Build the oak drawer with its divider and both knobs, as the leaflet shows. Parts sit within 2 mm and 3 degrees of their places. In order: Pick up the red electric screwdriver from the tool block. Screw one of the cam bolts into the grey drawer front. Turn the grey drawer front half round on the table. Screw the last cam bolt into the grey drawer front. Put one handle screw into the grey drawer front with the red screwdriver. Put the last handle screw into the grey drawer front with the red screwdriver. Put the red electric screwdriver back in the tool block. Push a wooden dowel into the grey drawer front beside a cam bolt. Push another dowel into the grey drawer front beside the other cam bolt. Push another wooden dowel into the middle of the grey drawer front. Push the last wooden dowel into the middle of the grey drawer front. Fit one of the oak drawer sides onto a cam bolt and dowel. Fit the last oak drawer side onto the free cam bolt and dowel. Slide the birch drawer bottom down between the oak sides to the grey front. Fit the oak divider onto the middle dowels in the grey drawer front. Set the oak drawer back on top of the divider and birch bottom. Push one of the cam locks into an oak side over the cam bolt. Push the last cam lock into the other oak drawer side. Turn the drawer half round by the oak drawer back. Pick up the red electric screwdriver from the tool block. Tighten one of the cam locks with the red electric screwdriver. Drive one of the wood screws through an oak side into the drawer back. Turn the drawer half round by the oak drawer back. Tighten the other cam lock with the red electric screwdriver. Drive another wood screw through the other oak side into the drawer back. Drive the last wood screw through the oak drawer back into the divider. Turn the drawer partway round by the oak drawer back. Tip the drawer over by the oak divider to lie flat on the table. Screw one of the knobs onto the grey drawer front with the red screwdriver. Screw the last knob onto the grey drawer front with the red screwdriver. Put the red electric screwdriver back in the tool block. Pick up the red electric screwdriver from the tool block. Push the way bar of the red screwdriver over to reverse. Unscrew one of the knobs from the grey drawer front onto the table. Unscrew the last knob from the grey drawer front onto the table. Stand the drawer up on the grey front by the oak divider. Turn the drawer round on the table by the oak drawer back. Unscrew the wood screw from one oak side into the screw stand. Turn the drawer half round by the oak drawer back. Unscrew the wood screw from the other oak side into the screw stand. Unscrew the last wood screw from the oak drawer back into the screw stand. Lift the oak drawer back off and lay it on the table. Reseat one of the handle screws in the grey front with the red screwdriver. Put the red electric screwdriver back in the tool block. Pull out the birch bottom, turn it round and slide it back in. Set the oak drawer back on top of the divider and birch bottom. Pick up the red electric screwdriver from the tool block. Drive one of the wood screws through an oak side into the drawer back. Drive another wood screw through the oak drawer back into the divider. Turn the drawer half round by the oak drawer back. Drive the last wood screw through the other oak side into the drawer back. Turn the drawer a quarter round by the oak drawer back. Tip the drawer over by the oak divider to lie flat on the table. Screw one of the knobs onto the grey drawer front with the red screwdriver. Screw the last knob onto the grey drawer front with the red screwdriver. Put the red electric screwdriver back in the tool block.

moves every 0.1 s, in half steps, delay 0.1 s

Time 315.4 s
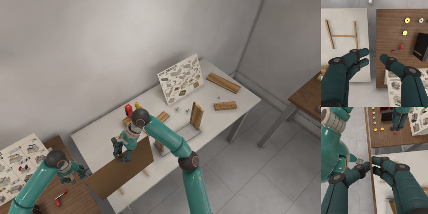C554 R449713339452582467443500582000t500486642i512499643m488499644e525717335 L391751329499600500417500444020t500519645i512482647m488482647e353728275

B504493505
B506490507
B508486508
B509484510
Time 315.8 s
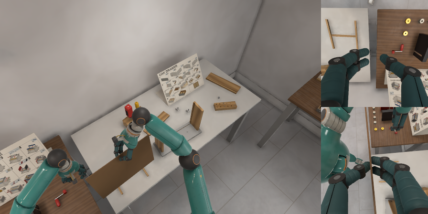C554 R450713340453582467442500581000t500486642i512499643m488499644e526717337 L392751330500600500418500443020t500519645i512482647m488482647e355728275

B510481512
B512479514
B514476516
B516474518
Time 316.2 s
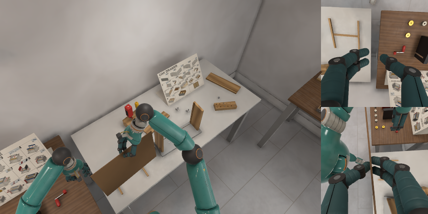C554 R454713344454582465439500579000t500486642i512499643m488499644e530717344 L396751332500600500420500440020t500519645i512482647m488482647e361728276

B517472519
B518470520
B519468521
B520466523
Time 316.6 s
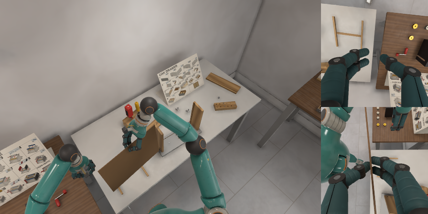C554 R459713351456582463435500576000t500486642i512499643m488499644e535717355 L402751336500600500423500436020t500519645i512482647m488482647e371728278

B520465524
R501500502 B521464524
B522462525
B523462526
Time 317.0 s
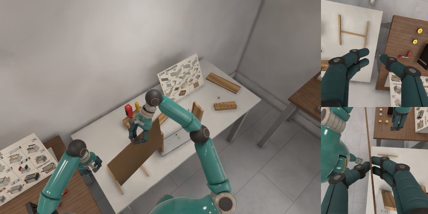C554 R465713360459582460430500571000t500486642i512499643m488499644e541717370 L410751340500600500428500431020t500519645i512482647m488482647e382728280

B523461526
B523461526
B524460526
B524460527
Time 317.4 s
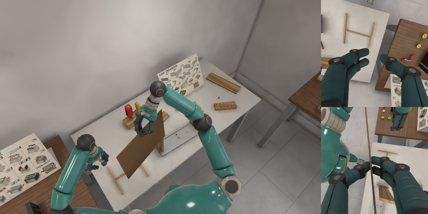C554 R471713371462582457424500565000t500486642i512499643m488499644e546717386 L418751347500600500434500425020t500519645i512482647m488482647e395728285

Rt500531482i500472478m500471477 B523461527
B523462526
B523462525
B522463524
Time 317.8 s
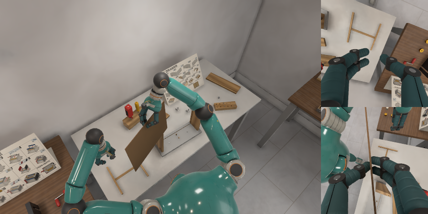C554 R477713382466582454419500559000t500486642i512499643m488499644e550717403 L425751354499600500440500420020t500519645i512482647m488482647e407728290

B521465523
B520466523
B519467522
B518468521
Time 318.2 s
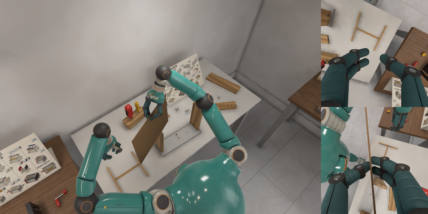C554 R481713392469582451415500553000t500486642i512499643m488499644e552717418 L432751361499600500446500416020t500519645i512482647m488482647e418728296

B517471520
B516473518
B515475516
B513477515
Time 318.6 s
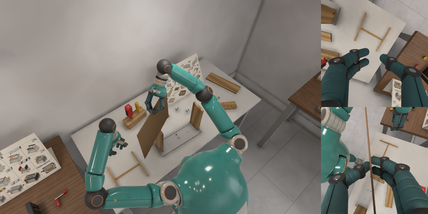C554 R484713401472582450412500548000t500486642i512499643m488499644e553717431 L437751366499600500451500413020t500519645i512482647m488482647e427728301

B511480514
B510483512
B508486509
B506489507
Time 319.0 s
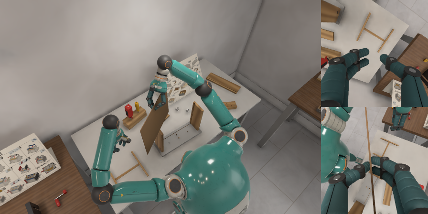C554 R486713407474582448410500544000t500486642i512499643m488499644e554717440 L440751371499600500454500411020t500519645i512482647m488482647e433728305

B505492505
B503495504
hold
hold
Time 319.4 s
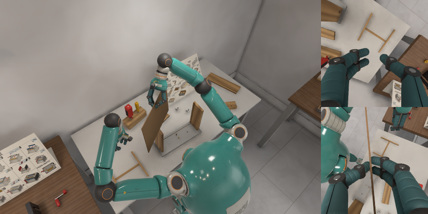C554 R486713410475582448410500543000t500486642i512499643m488499644e554717444 L441751372499600500456500410020t500519645i512482647m488482647e435728306

hold
hold
hold
R510500511500504500500 L506500508501496494500t500502500i500498500m500498500
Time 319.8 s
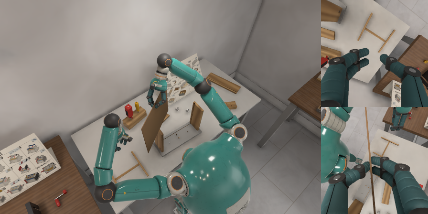C554 R486713409475582448410500543000t500486642i512499643m488499644e554717444 L441751372500600500456500410020t500519645i512482647m488482647e435728306

R522500522500510500500 L513502515501490486500t500506500i500494500m500494500
R543502545500518500500 L524506528502480474500
R559504563500524500500 L534508541503472462500i500496500
R569506572500528500500 L538510548504468456500
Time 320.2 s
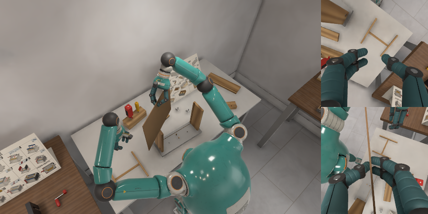C554 R490713414471582450413500549000t500486642i512499643m488499644e559719450 L444752375510599501463505407029t500524646i512477647m488478647e435728308

R571506574500528500500 L540510548505468454500
R573506575500530498500e592514544 L542510549505466452500
R571504572500530498500 L544510549505466452500
R570504570500528500500 L544512549505466452500
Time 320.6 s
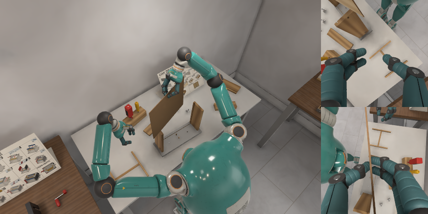C554 R505715430461582457425499567000t500486642i512499643m488499644e577723462 L453754386541590510490516402032t500525646i512476647m488476647e433731311

R563504564500526500500 L542512547505466454500
R546504548500520498500t500530483i500472478m500470476 L542512547505464452500
R526502529500512498500 L544512547507464452500e499514477
R509500512 L544514547507466452500
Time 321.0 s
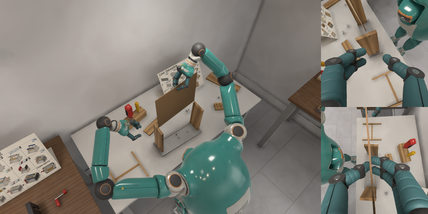C554 R517716443454582465439499579000t500486642i512499643m488499644e593725466 L462756396563574524517517403032t500525646i512476647m488476647e432735310

R503498503 L543512545507468454500
L536512539503472460500e490540489
L532508532503476468500e485558492
L527508527504480474500e487556495
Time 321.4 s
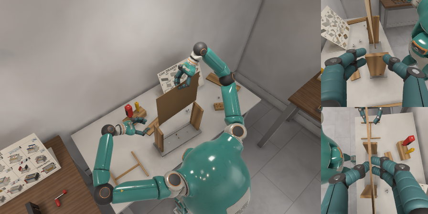C554 R520716445454582467441500581000t500486643i512499643m488499644e594726467 L473758407577546545547508412032t500525646i512476647m488476647e431740306

L522506522503484478500e491540496
L517506516502490484500e492526498
L508502508502494492500e496512499
Le499506498
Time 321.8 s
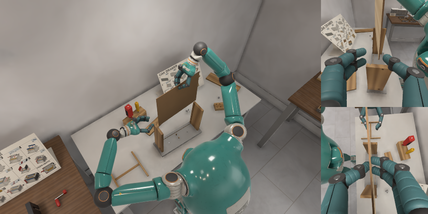C554 R520716445454582467441500581000t500486643i512499643m488499644e594725467 L477758412577532555558500419032t500525646i512476647m488476647e429749306

hold
hold
hold
hold
R500502500500502500500 L501504504500502500500
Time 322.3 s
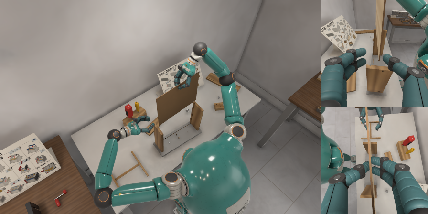C554 R520716445454582467441500581000t500486643i512499643m488499644e594726467 L478759413577531556559500419032t500525646i512476647m488476647e429750305

R499504498500504500500 L504508509500504500500e494518515
R499508496502506500500 L508514516500508498500e489534528
R499510496502508500500 L511520521502510499500e489538538
R499510496502510500500 L511522523502512500500e490544545
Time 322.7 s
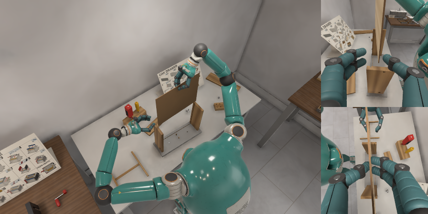C554 R519717444452582469444499583000t500486643i512499643m488499644e595726467 L479761415579530553556500417032t500525646i512476647m488476647e428754309

R499510494502510500500 L511520521502510500500e492542541
R497508493502508500500 L508514516502508499500e496532534
R497510493502508500500 L506510512500506500500e498524526
R499510494502508500500
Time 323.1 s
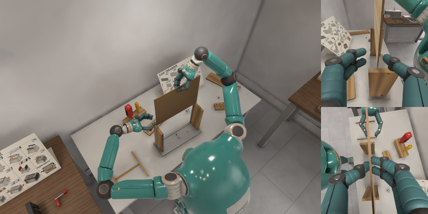C554 R519720443450583473450497586000t500486643i512499643m488499644e597726467 L481764419583529548549501413032t500525646i512476647m488476647e426762317

R499510496502508500500 L502502500500500500500
R499508496502506500500
R499506496502504500500
R500502498502504500500 L500500500
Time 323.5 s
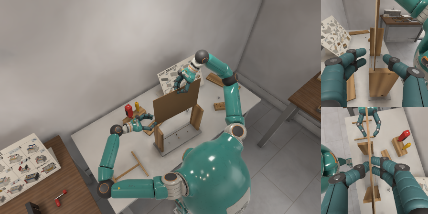C554 R518722442449583477454496589000t500486643i512499643m488499644e599727467 L481765419583529547549501413032t500525646i512476647m488476647e426764319

hold
hold
hold
hold
hold
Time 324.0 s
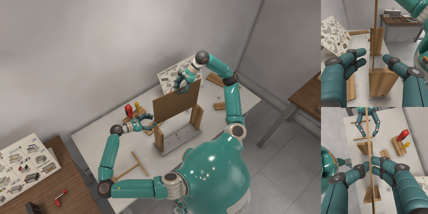C554 R519722442448583479455495589000t500486643i512499643m488499644e600727467 L481765420583529547549501413032t500525646i512476647m488476647e426764319

R500498498
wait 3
L505504503500502500500
L510508509e499516514
L517510514e499528520
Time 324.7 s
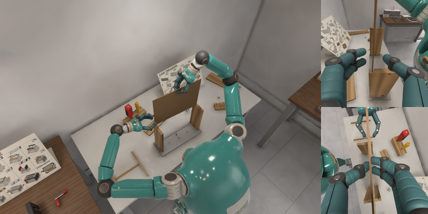C554 R519722442448583479455495589000t500486643i512499643m488499644e600727467 L482765420583529547548501413032t500525646i512476647m488476647e426764319

L523512516e501532523
L522508513e502524519
L517506508e501518513
L509504504e500510508
